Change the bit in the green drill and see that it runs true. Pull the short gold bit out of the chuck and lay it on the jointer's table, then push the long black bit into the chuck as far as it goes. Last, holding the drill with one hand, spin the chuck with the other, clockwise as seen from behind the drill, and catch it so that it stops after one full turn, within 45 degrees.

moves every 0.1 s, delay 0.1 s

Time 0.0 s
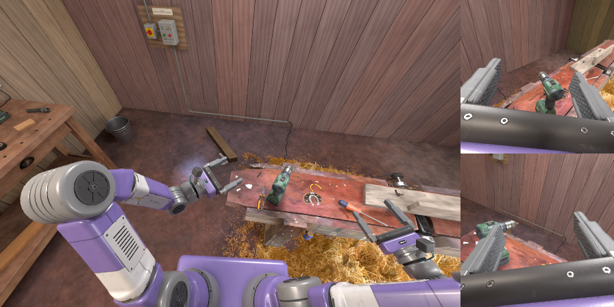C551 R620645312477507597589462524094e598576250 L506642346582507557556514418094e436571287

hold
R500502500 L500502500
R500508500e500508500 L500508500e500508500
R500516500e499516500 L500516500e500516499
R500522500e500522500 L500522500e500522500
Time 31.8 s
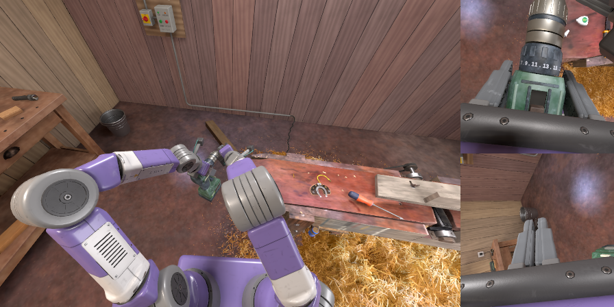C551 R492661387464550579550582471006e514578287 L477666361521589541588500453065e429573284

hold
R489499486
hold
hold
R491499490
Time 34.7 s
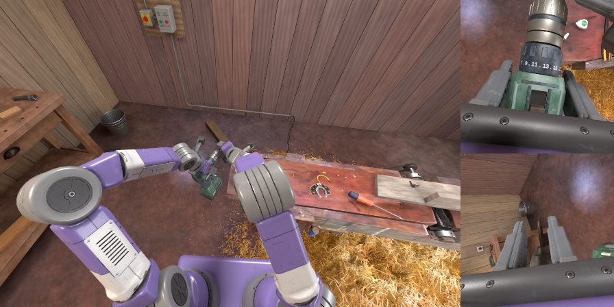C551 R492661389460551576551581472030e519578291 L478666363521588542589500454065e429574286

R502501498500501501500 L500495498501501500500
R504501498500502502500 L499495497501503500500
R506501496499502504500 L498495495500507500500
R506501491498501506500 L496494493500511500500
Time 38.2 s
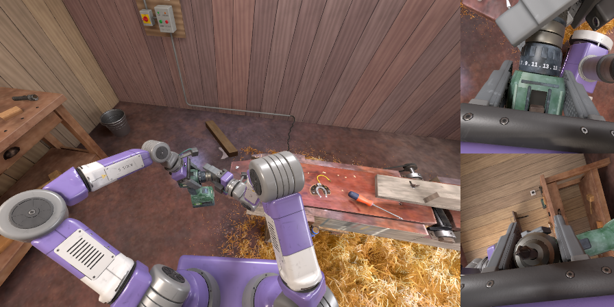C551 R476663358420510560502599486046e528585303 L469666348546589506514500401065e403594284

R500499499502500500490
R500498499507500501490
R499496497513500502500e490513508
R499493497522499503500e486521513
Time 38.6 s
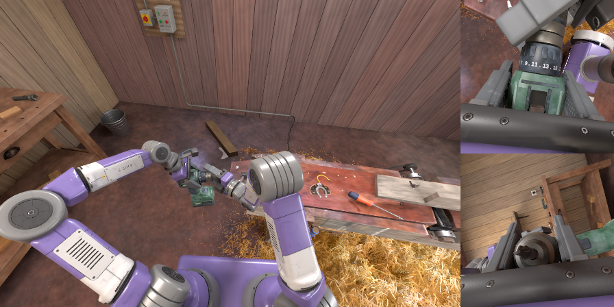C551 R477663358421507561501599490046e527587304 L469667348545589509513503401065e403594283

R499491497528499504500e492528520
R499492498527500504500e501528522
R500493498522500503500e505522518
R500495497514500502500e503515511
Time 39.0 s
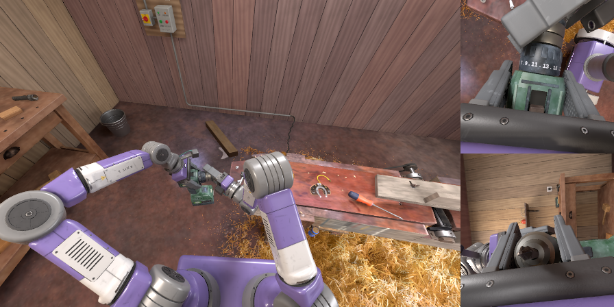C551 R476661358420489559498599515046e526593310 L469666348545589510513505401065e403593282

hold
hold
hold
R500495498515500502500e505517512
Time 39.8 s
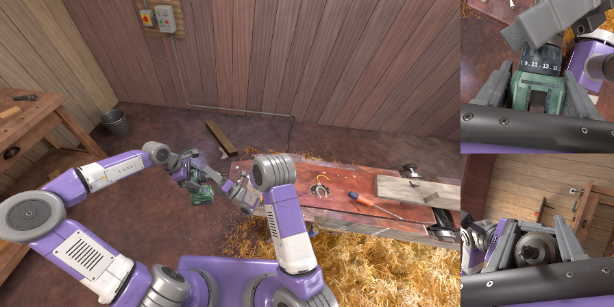C551 R476657356422460548493582557046e535607320 L469667348544589510513505401065e403593282

R501490489544499507500e522545519
R501491487545500507500e523544515
R501493486544500507500e521541511
R501495486544499507500e519539508
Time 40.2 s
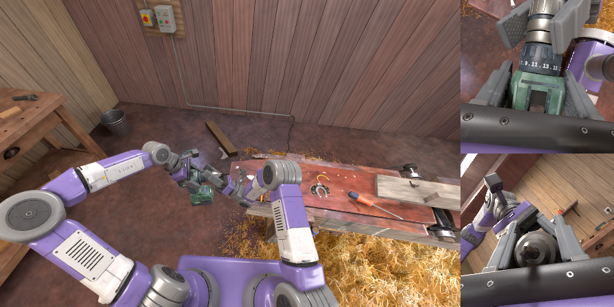C551 R477654352426435517488538592046e545623326 L469666348544589510514504401065e403593282

R501496485544499507500e517535505
R502499485544499506500e515533503
R502501485544498506500e512530501
R501503485544498506500e507528500 Le499504504
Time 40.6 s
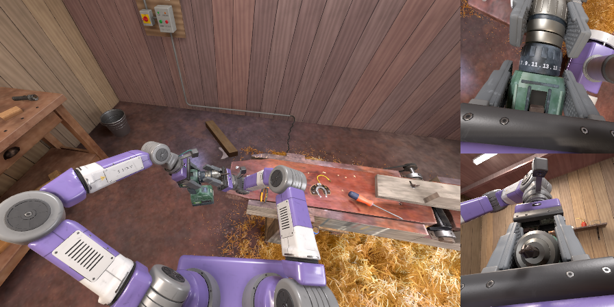C551 R478654348432431478488481597046e552637328 L469666348545589510515504401065e403593282

R501504486543499506500e503524500 Le499504504
R500506487543499505500e500521500
R501507488543499505500e491508501
R500509489543499505500e484495501
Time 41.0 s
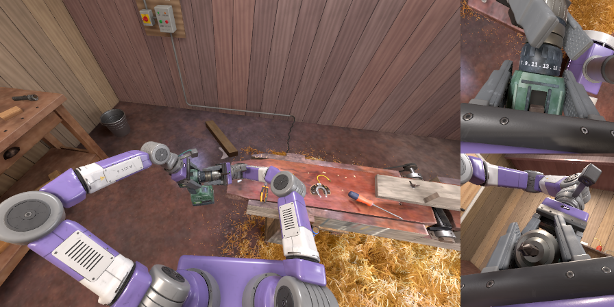C551 R478656343437449441491430571046e553644328 L469666348545589509514503401065e403593282

R500509491542500505500
R500511492543499505500
R500511493544499505500
R499512495544499505500
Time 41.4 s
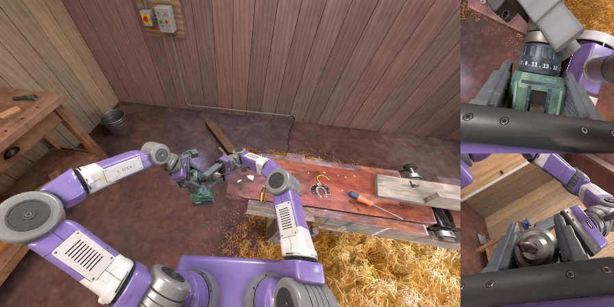C551 R479660341439483423498403523046e549638328 L469666348546588510513504401065e403593282

R499512497543499505500
R499513499543500504500
R499512500544500504500
R499512502544500504500
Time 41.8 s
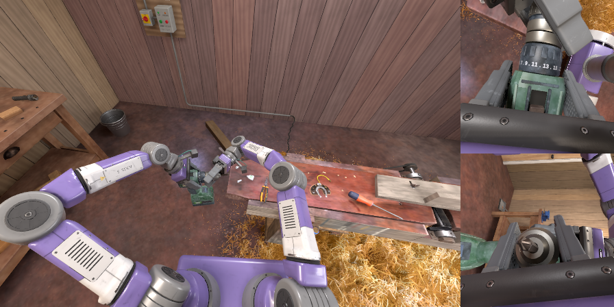C551 R479665341438522424506406468046e552624326 L469667348546588509513504401065e403594282

R499512504544500504500
R499511506544500504500
R499510508544500504500
R498508509544501504500
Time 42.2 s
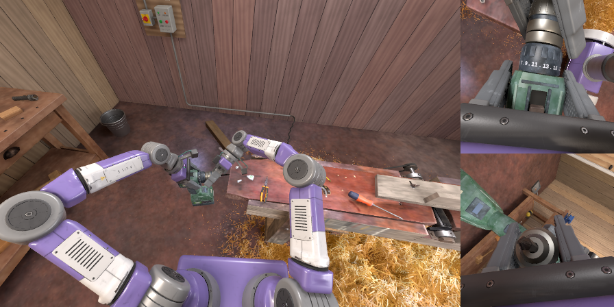C551 R478668344435555447512439422046e559608321 L469667348545589510513504401065e403594282

R498507509544501504500
R499505510543501504500
R499503511543501504500 L502493498495499498500
R499501512543501505500
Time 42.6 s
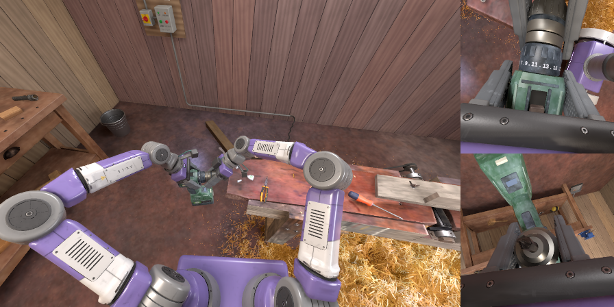C551 R477670348430570484514491401046e568596312 L469667348545589510513504401065e403593283

R498500511543501505500
R498498511543501505500
R499496511543501505500
R499494510543501506500
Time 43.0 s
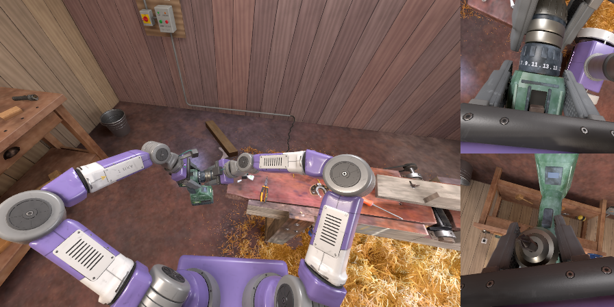C551 R477669353425562523512547412046e576593307 L469667349544589510513505401065e403593283

R499493509544500506500
R498491508544500506500
R498490507543501505500e504526515
R498489505543501505500
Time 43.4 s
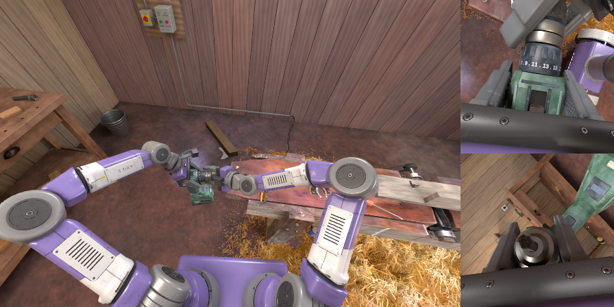C551 R476666356421534551507587452046e580600310 L469666349545589510514505401065e403593283

R499489504542501506500
R499491502536500505500
R499492501528500504500
R499495500518501503500
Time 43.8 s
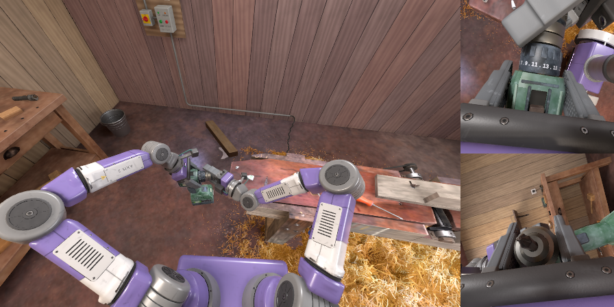C551 R476662357420504560501600495046e580611316 L469666349545589510514505401065e403593282

R499497500510501502500
hold
hold
R500500499500500500500
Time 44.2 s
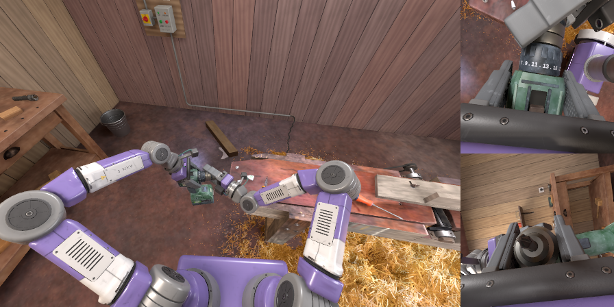C551 R476662357420500560500600500046e580613316 L469666349545589510514505401065e403593282

hold
hold
hold
R500499500502500501514
hold
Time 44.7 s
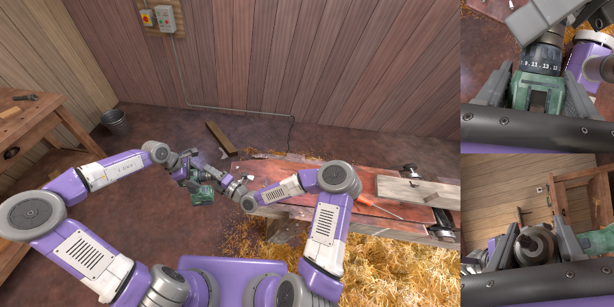C551 R477662357420502560501600497046e580612316 L469666348546589509514502401065e403594283

hold
hold
hold
hold
hold
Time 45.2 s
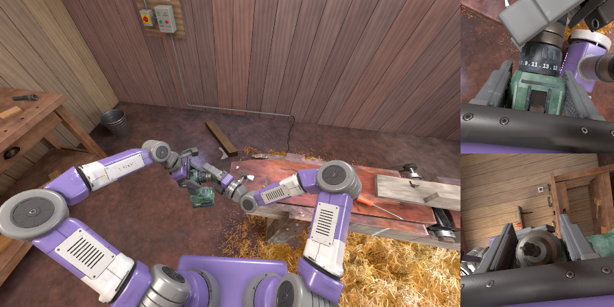C551 R476662357420501560500600499060e580612316 L469666348546588506514499401065e403595284

R504500496503501501500 L496495498
R508500493505501501500 L492494498
R518500486 L489495499
R530500478 L489495498501499500500
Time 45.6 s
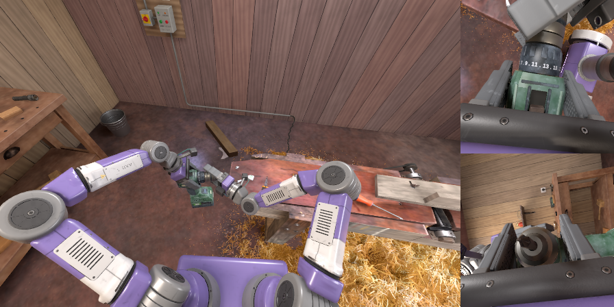C551 R479662355420497561499600503060e583613315 L467666348546588506514500401065e402595282

R540500473 L502495500501497500500
R546500474e537493472 L519494503500494500500
R550501481 L536494508500492499500
R554501489 L546495510500490499500
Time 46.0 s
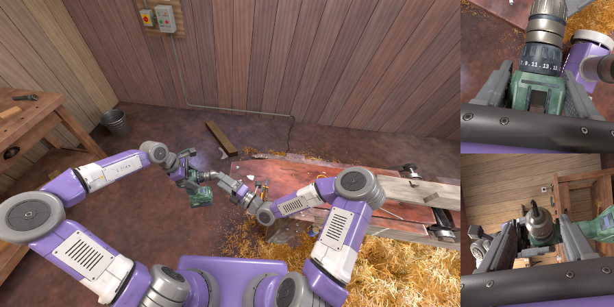C551 R496662345421497561499600504060e598610304 L471667349545589509520500402065e406592285

R555500494 L550496510500489499500
R555499495 L551495509501489499500
R555500495 L551494510501489500500
R554500495 L552494511500488500500
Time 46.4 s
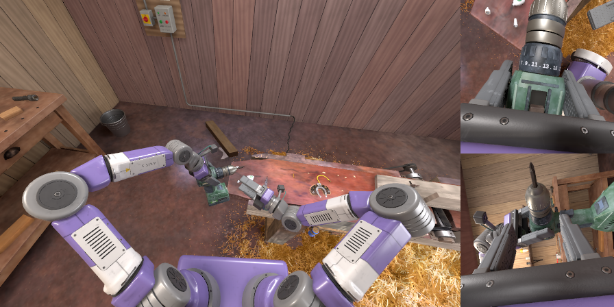C551 R520662343421498561499600503060e608602287 L492667354544588517535500406065e419588296

R554500495 L551494511500488499500
R554500494 L551494511501489499500
R554499494 L551494511501489500500
R554499495 L551494511501488500500
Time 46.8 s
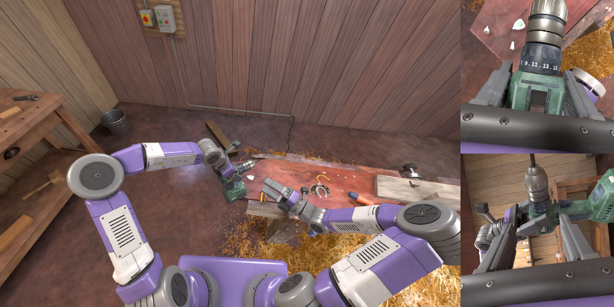C551 R543663341421498561500600503060e611597276 L514668359540589523551500414065e437586306

R554499495 L551494510501488499500
R554500495 L551494510501488499500
R554499495 L551493511501489499500
R554500495 L551493511501489499500
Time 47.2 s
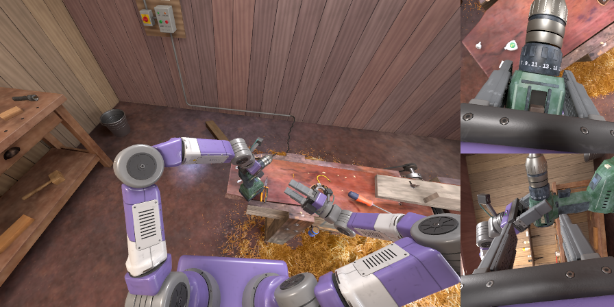C551 R567663339420498561500600503060e613597270 L537668363535589530566500424065e458588313

R551500495 L550493511502488499500
R547499495 L550493511502488499500
R536499496 L549493511501489499500
R523500497 L547494511501490499500
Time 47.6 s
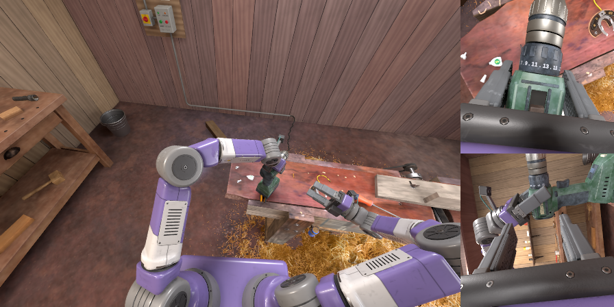C551 R588663337420498560500600503060e615600268 L558669368529589536578500437065e480595315

R511499499 L535503509502492499500
R504499499 L519513506502495499500
L504517503
L498512502
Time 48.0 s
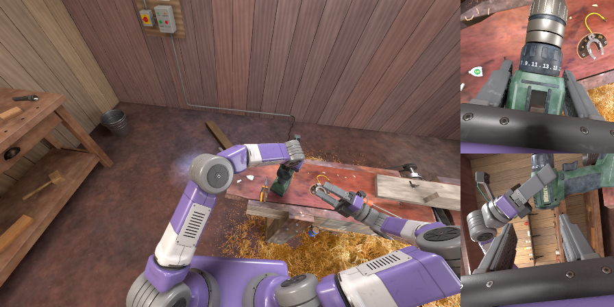C551 R593663337420497560499600503060e616601268 L572675371526588538583499445065e492603315

L498506502
L499503500
L499500499
L498500499
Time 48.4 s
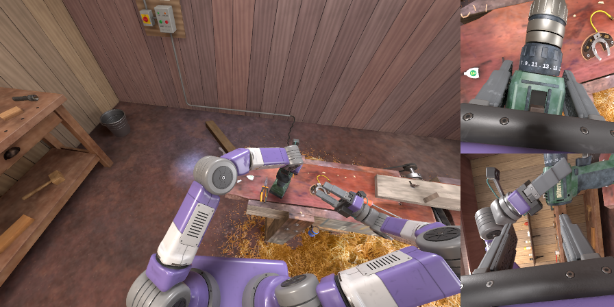C551 R593663337420497561499600504060e616601268 L572679372526588539583500445065e493604316

hold
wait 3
R499500500
R499500501
hold
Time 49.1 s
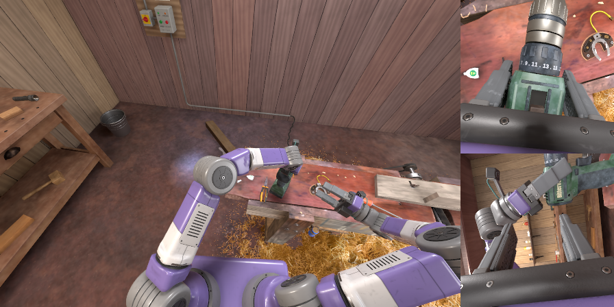C551 R593663337420497561499600504060e616601268 L572679372526588539583500445065e493604316

hold
hold
L499495499500500500500
hold
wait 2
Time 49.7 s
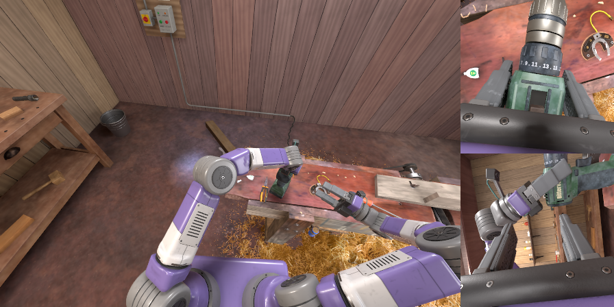C551 R593663337420497561499600504060e616601268 L572679371526588539583500445065e492604316

L499495498
hold
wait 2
L500499500500500500517
hold
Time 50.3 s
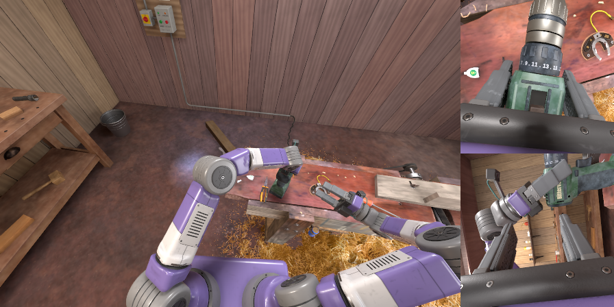C551 R593663337420497561499600504060e616601268 L572679371526588539583500445065e493604316

hold
hold
R500500500 L499503499500500501508
L498500498
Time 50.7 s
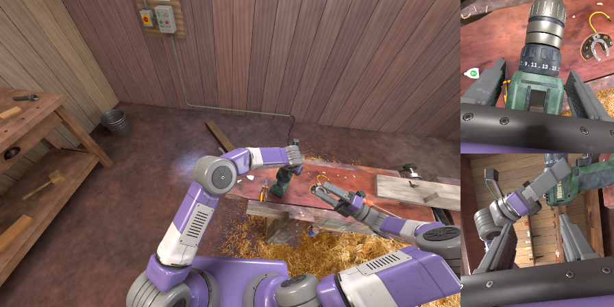C551 R593663337420497561499600504060e616601268 L572678372526588540583500445090e493604316

L496496495499500501500
L493483491
L490470487
L489463483
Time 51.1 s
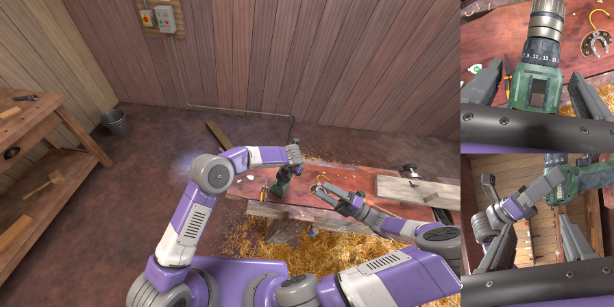C551 R593663337420497561499600504060e616601268 L569671368526588539583500445090e489598314

L489463483
L491471487
L494481492
L497491496
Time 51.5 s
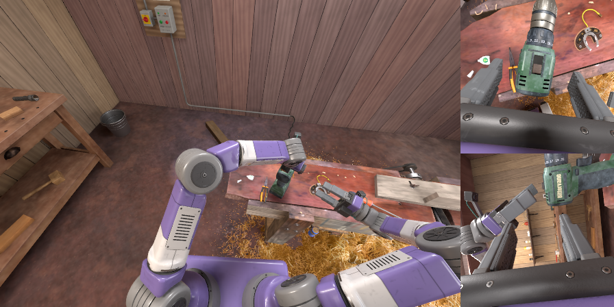C551 R593663337420497561499600504060e616601268 L565659362526588539583500445090e484589310

hold
hold
hold
hold
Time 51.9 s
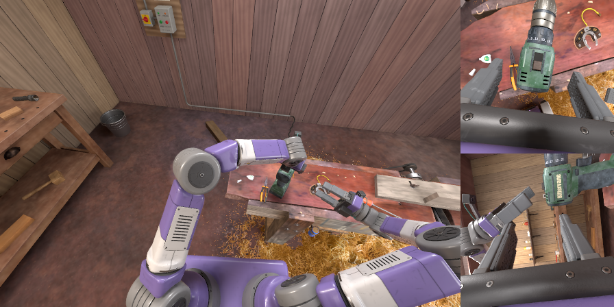C551 R593663337420497561499600504060e616601268 L565658362525589539583500445090e483589310

hold
hold
hold
hold
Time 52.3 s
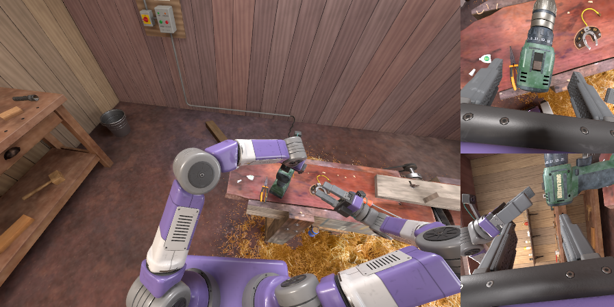C551 R593663337420497561499600504060e616601268 L565658362525589539583500445090e483589310

hold
hold
hold
hold
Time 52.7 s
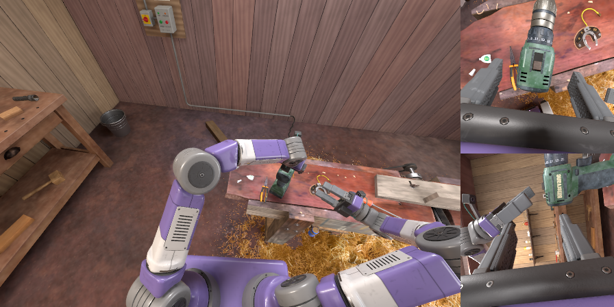C551 R593663337420497561499600504060e616601268 L565658362525589539583500445090e483589310

done
